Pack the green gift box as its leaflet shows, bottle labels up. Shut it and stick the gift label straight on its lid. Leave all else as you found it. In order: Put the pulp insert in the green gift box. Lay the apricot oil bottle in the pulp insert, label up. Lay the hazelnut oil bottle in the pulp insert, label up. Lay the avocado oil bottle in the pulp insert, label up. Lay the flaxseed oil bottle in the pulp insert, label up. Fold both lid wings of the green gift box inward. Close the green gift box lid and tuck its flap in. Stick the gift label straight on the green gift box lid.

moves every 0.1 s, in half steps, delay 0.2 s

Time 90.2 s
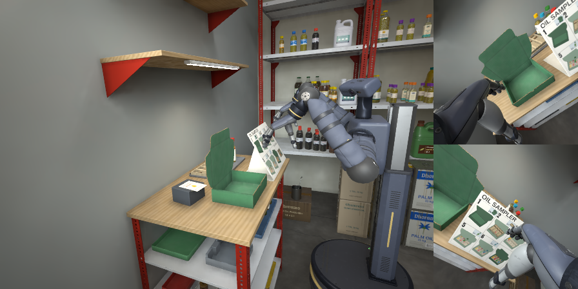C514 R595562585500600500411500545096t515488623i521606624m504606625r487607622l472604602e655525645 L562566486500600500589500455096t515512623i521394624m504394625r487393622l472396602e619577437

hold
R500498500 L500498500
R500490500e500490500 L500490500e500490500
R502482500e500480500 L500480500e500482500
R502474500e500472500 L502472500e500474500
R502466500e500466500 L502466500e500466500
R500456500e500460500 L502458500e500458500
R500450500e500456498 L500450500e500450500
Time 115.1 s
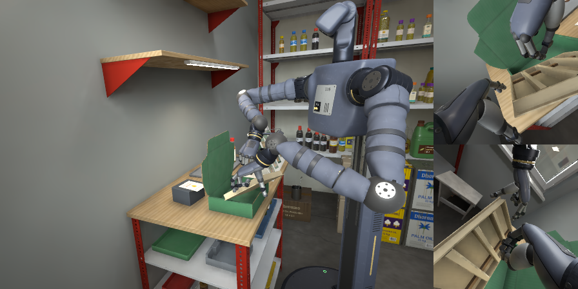C514 R531598493492600506454502411000t515544621i523553624m506553624r490543556l478542551e538523587 L525599452500600500587500451096t515512623i524395624m506394625r490460566l479461560e601574387

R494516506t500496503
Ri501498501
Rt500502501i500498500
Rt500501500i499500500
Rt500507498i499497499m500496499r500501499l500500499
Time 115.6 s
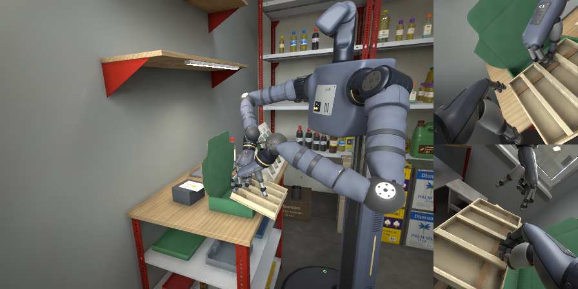C514 R530608497500600500456500410000t515540624i524552625m506551625r490540565l479539559e542526592 L525599452500600500587500451096t515512623i524395624m506394625r490460566l479461560e601574387

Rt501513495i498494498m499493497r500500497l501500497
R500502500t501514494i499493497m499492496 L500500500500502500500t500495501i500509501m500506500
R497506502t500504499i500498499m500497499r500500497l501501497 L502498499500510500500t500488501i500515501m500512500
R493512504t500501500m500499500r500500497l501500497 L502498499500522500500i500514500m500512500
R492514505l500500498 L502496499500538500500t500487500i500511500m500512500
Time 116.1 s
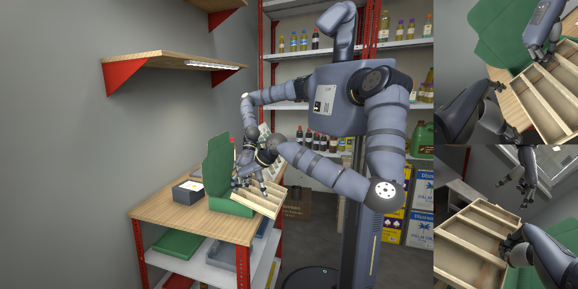C514 R530608497500600500456500410000t515543623i523551625m506549625r490540563l479539557e542526592 L525599452500600500587500450096t515511623i524397625m506395625r490460566l479461560e601574387

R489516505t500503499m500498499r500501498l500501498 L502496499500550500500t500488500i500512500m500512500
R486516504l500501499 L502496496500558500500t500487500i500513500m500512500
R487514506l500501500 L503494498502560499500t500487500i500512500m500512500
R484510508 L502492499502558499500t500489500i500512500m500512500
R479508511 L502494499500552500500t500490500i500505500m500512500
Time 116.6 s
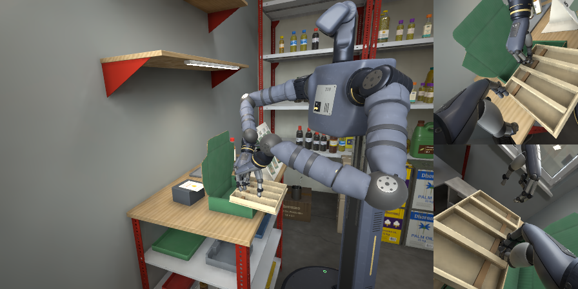C514 R527612498500600500456500410000t515542624i524551625m506550625r490541560l479540554e542527592 L526599452500600499562499421059t515491624i524419625m506415625r490460566l479461560e597568381

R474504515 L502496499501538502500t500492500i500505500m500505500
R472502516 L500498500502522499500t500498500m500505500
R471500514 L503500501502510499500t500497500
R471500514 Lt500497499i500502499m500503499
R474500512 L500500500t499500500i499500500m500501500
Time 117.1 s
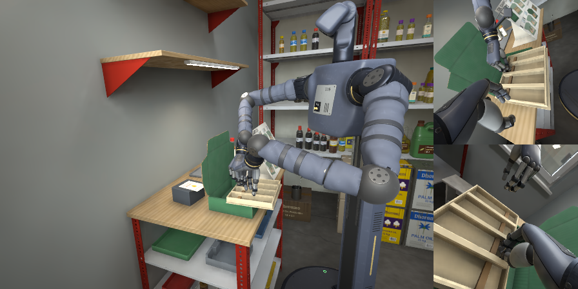C514 R521614501500600500456500410000t515542624i524551625m507550625r490541560l479540554e542525592 L526597451500600500526500403033t515478624i524430625m506428625r490460566l479461560e591564380

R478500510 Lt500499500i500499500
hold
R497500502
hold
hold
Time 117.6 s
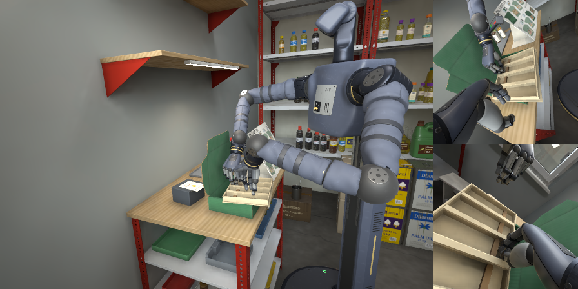C514 R515614504500600500456500410000t515542624i524551625m507550625r490541560l479540554e541522591 L526597451500600501525501403030t515476624i524431625m506431625r490460566l479461560e591564380

hold
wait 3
R500488500t500502499i500499500m500499499r500500501
R500474500t500494500i501507501m500508500r500500502l500500502
R500458500t500481501i501519501m501518501r500501503l500499504e499464506
R504448502t500478501i500521501m500521501r500500504 L502500503
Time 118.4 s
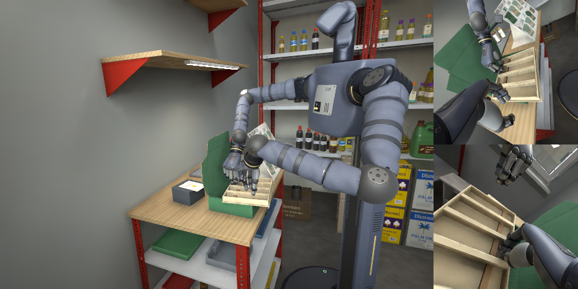C514 R515612504500600500456500410000t515541624i524551625m507550625r490541560l479540555e541521591 L526597451500600501525501403030t515476624i524430625m506431625r490460566l479461560e591564380

R512448511503498501500t500480500i500519500m499520500r500500502l501499503 L504502517497506499500
R524456525504498499500i499511499r500500502 L506504534497516499500
R528458544503498498500r500500502e536472544 L508506567497528499500
R532456560502500496500e556484561 L512508595496538498500
R539454570r500499501e578494573 L514508610497544499500
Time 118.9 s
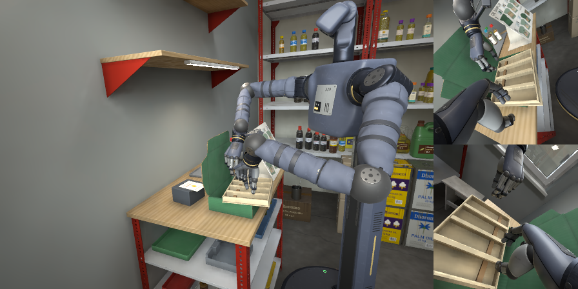C514 R518599508499600502457502410043t515517624i524576625m506576625r490541565l479539559e543512596 L527598457500600499517499401030t515476624i524430625m506431625r490460566l479461560e588564383

R542452575501502497500e593494573 L515506614498546501500
R543458570499502498500 L518508608500542500500
R541464559497500499500 L517514592502534499500
R530476543496498501500 L509524554503520501500
R519488526e555510522 L501530516
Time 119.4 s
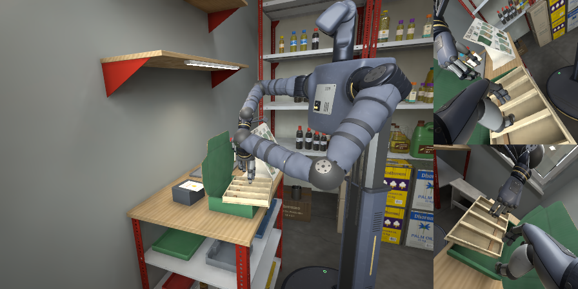C514 R528587527501600502456502410046t515516624i524577625m506577625r490540566l479539559e565509614 L531601486500600497477497403030t515476624i524430625m506431625r490460566l479461560e573565403

R509496511500500500500 L499522498
L499508496500500500500
R499498498500500500500
hold
L500502500
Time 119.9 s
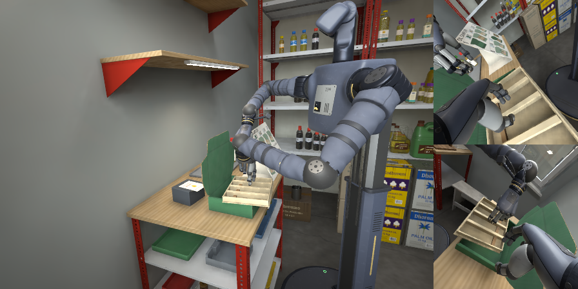C514 R532585532500600500457500410046t515516624i524577625m506577625r490540566l479539559e578511620 L531606490500600498471498404030t515476624i524430625m506431625r490460566l479461560e571567410

L502510499503500501500
L502522499
L501528497
L500530500
L500528500
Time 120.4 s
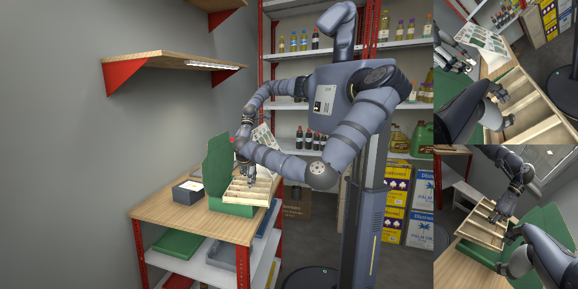C514 R532585532500600500457500410046t515516624i524577625m506577625r490540566l479539559e578511620 L531609490500600499471499404030t515476624i524430625m506431625r490460566l479461560e572568410

L501522502
R500500500 L500512500
L500504500
hold
hold
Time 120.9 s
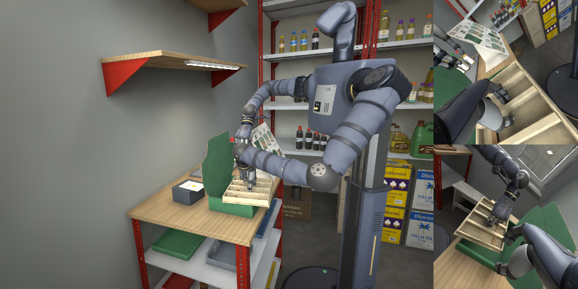C514 R532585532500600500457500410046t515516624i524577625m506577625r490540566l479539559e578511620 L531614490500600499471499404030t515476624i524430625m506431625r490460566l479461560e573570410

Lt500496500i500505500m500505500
hold
Lt500496500i500505500m500505500
Lt500496500i500505500m500505500
Lt500496500i500505500m500505500
Li500505500m500505500
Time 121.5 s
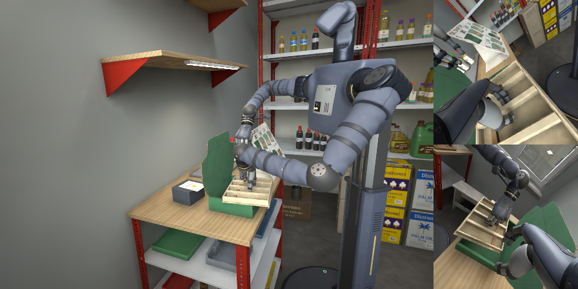C514 R532585532500600500457500410046t515516624i524577625m506577625r490540566l479539559e577511620 L531614490500600499471499404021t515472624i524436625m506436625r490460566l479461560e573570411

Lt500496500i500505500m500505500
Lt500496500i500505500m500506500
Lt500501500i500505500m500500499
Lt500495498i499502499m500503498r500500499
Lt501488496i499504498m500505497r500500497l500499498
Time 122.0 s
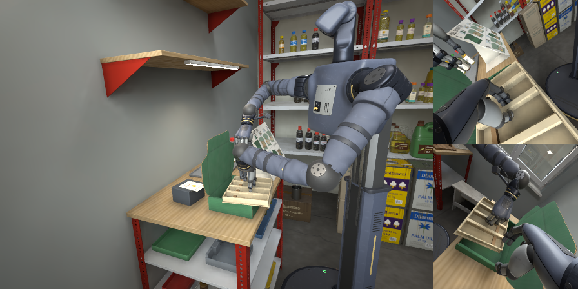C514 R532585532500600500457500410046t515516624i524577625m506577625r490540566l479539559e577511620 L531614491500600499471499404011t515468625i524442626m506442626r490460566l479461560e573570411

Lt501482494i498506497m500508497l501500497
L500494500t501484495r500500497l501500497
L500484500r500500497l501499497
L496476505503502501500r500500497l501500497
L489476512503506501500r500500497l500500498
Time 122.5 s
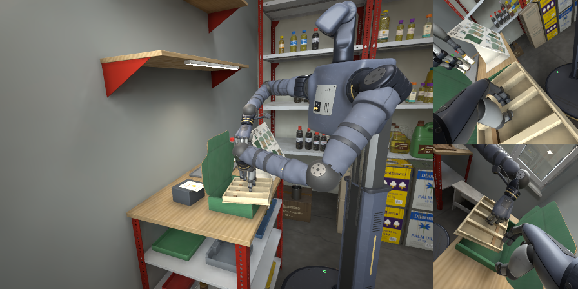C514 R532585532500600500457500410046t515516624i524577625m506577625r490540566l479539559e577511620 L531614490500600499471499404009t515467624i523442625m507443625r490460563l479461557e573570410

L481480522500512500500m499508496r500500497l500500498
L475488528499516498500
L474494529500516500500
L476496525500514500500r500499498l500499498
L485496517500510500500
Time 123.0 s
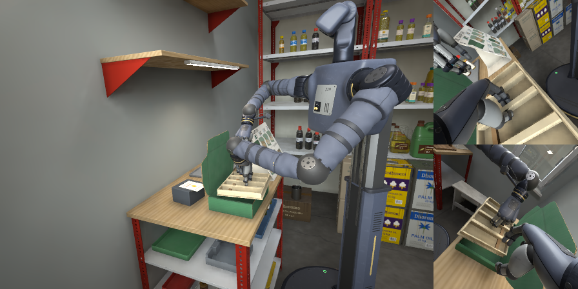C514 R532585532500600500457500410046t515516624i524577625m506577625r490540566l479539559e577511620 L527609495500600500462500408009t515467624i523442625m507443625r490460559l479460553e568566416

hold
Lr499499499l500499499
hold
hold
L491502508493500504500r500498499
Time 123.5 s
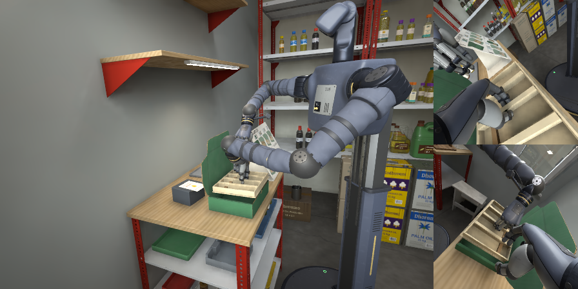C514 R532585532500600500457500410046t515516624i524577625m506577625r490540566l479539559e577511620 L524608498500600500456500410009t515467624i523442625m507443625r490459557l478459551e564564422

L483506518489502509500
L484512520489502509500
L489518512490502507500
L495522508
L500522507e499498506
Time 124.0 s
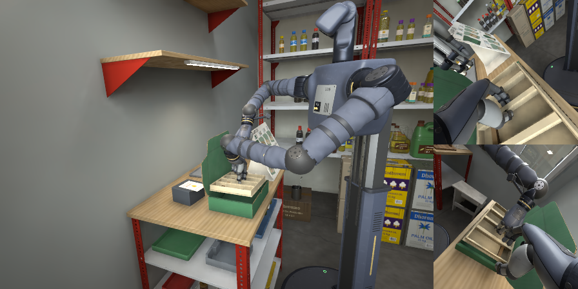C514 R532585532500600500457500410046t515516624i524577625m506577625r490540566l479539559e577511620 L521611501495600493456491411009t515467624i523442625m507443625r490457556l478459551e562562426

L504520509e497496502
L505514511e497494502
L505518508504500499500e499498498
L503524501506500498500e501502497
L501532494508500497500e499502496
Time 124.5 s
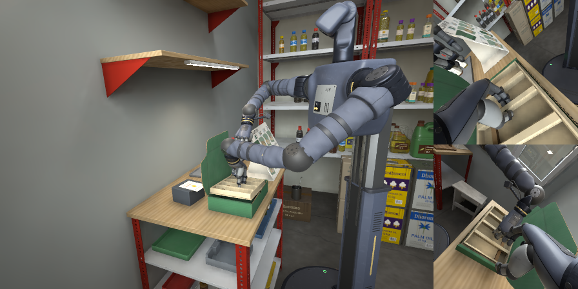C514 R532585532500600500457500410046t515516624i524577625m506577625r490540566l479539559e577511620 L521616504494599492455490411009t515467624i523442625m507443625r490457556l478459551e561561428

L498534494511500495500
L498538494513500494500
L499540496511500495500e508510505
L501534497e501502504
R500500500 L501524497502500499500e499498506
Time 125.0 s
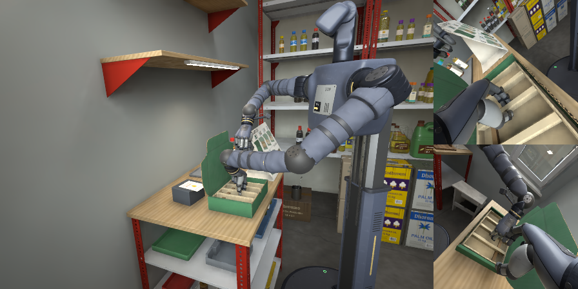C514 R532585532500600500457500410046t515516624i524577625m506577625r490540566l479539559e577510620 L521626503498600501455500411009t515467624i523442625m507443625r490457556l478459551e562562428

L500512500e498498504
hold
hold
hold
R497486514498506501500 Lt501489497i499505499m499506498
R494468530496512501500 L502498499t500496499i500502499m500502499
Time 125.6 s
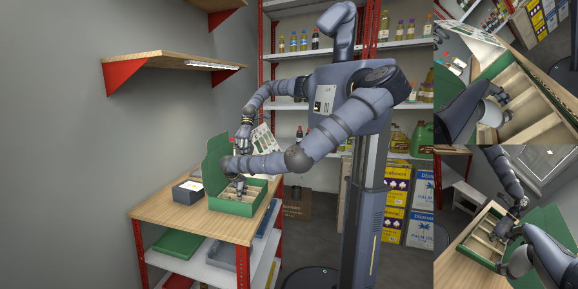C514 R532585532500600500457500410046t515516624i524577625m506577625r490540566l479539559e577511620 L521630503499600502455502411009t515467624i523442625m507443625r490457556l478459551e562562429

R488448558493518500500 L502490499t500501500i500499500m500499500
R481432581491526501500 L503478501t500502500i500498500m500498500
R475430597491532504500 L501464502t500503500i500497500m500497500
R470436605493534504500 L500456500t500504500i500496500m500496500
R463454612496536501500 L500458493504500502500t500511500i500488500m500487500r500502504l500500503
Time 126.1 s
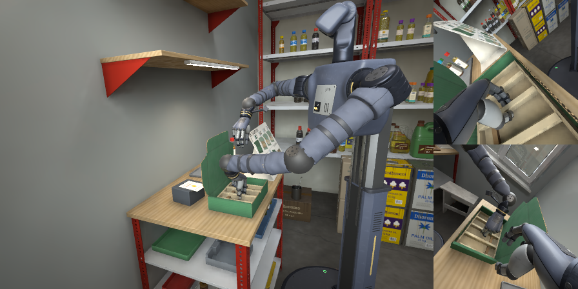C514 R529574544499600495444495417046t515516624i524577625m506577625r490540566l479539559e594512625 L521628503499600502455502411013t515469624i523441625m506441625r490457556l478459551e562562428

R455472615497536499500e544518498 L502464489512500507500t500508500i500489500r500501503l500501503
R451492615498536497500e522516497 L506472477523500516500r500502507l501502506
R448506615501534494500 L513476465532498527500l500501504
R447518613503532493500 L518478457535496535500r500500504l500500503
R446526611505532492500 L521478455533494540500r500500502l500500502
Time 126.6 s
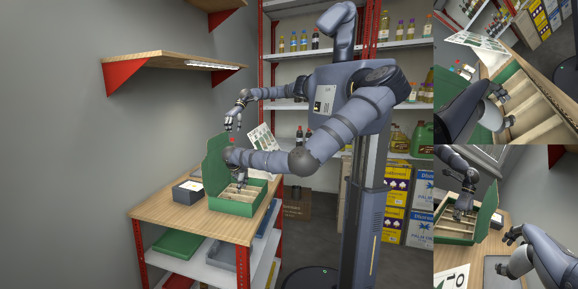C514 R517564574496599490420491440046t515516624i524577625m506577625r490540566l479539559e611517625 L522617501492599511455506411035t515478624i523429625m506428625r490459560l478460554e564562417

R446532611505532492500 L523476459530490543500r500500502
R447534613505532492500 L524476460527488545500
R449532616506534494500 L525476462522486545500r500500502l500500501
R451530615505534497500 L527474461519482547500
R454528616507534500500 L530470459514480548500
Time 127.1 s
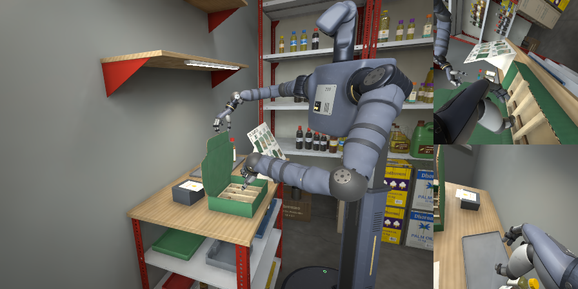C514 R503570605501600493406498467046t515516624i524577625m506577625r490540566l479539559e603514625 L526610490455582535457515411036t515479624i523428625m506428625r490459565l478460558e585570393

R454524616507536500500 L531466456509478547500l501501501
R457526614508538502500 L530462459501478542500
R461530604510534501500 L528462463497480535500
R474536567508522502500 L520470473494484523500
R487538528 L512482482493490512500
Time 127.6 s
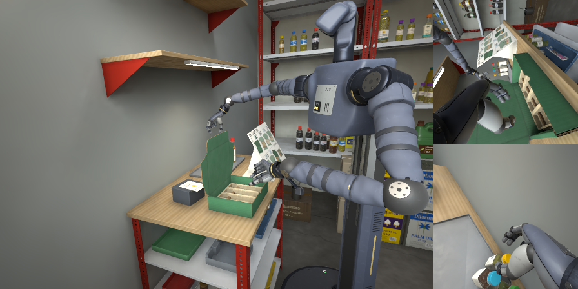C514 R490577637501600497400501500046t515516624i524577625m506577625r490540566l479539559e589511624 L533600479420551530469507405036t515479624i523428625m506428625r490459566l479461560e612573380

R494526506503502501500 L505490490496494505500
R497510499
hold
hold
R502518499t500504500i500496500m500496500 L503506498
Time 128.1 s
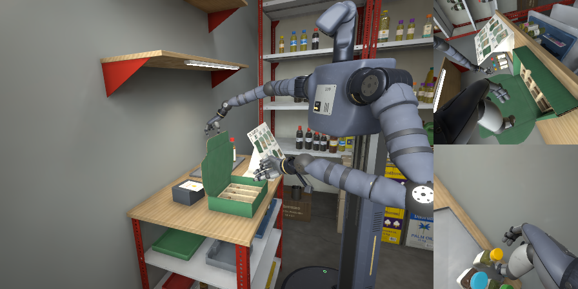C514 R486584646500600500401500510046t515516624i524577625m506577625r490540566l479539559e582511622 L536594474412543521477500403036t515479624i524428625m506428625r490459566l479461560e623575382

R502534499500498500500t500505500m500495500 L505510497498500501500
R499538498i500496500m500495500 L503508498
R497536499t500504500i500496500m500495500
R500522500t500504500i500496500m500495500 L497496502
R500506500i500496500m500495500 L496492505
